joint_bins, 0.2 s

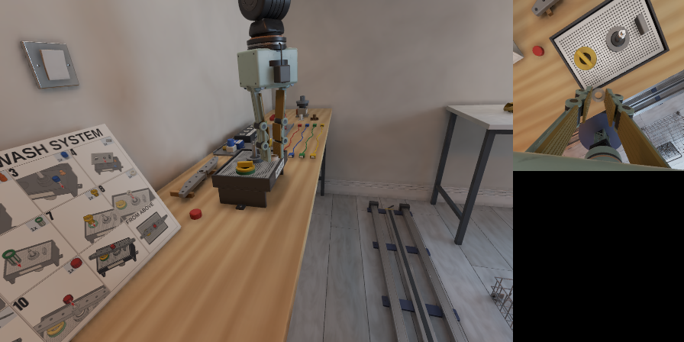R joints 28 25 117 1 39 9, 592 -300 955, -1 1 -100, -61 -79 0, 28. Torso joints 35. Base. Camera 426 307 1162, 31 -87 -39, -95 -30 -7

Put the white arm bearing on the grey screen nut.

132 132 112 129 140 69 34 128 128 128 128
